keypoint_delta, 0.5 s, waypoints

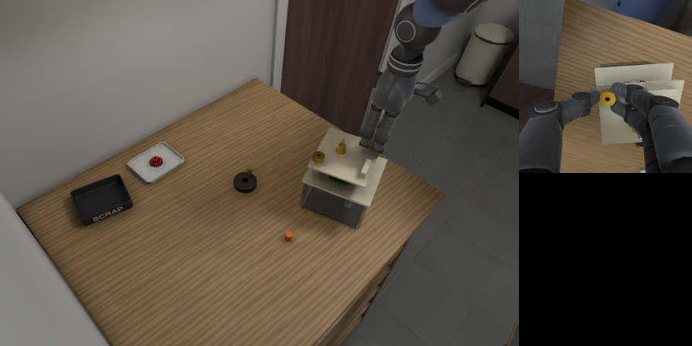R 281 580 633, 0 100 -1, -56 -1 -83, 15, tips 0 -19 176, 15 17 178, -15 19 178. Base. Camera 754, 2 74 67, 100 -3 0

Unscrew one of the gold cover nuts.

R498500499473500493527500511t500509497i500493497m500494498 B500500500
